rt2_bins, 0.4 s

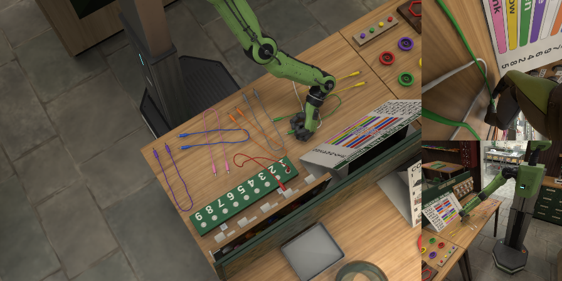R 146 -596 823, -71 24 -67, -27 -96 -5, 7, tips 17 31 107, 18 60 107, 7 45 63, -11 43 55. Base. Camera -389 -1062 2512, 15 33 -93, 85 -53 -6

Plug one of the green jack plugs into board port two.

0 127 129 128 127 129 128 229 128 128 128 128 129 128 128 128 128 128 128 128 128 128 128
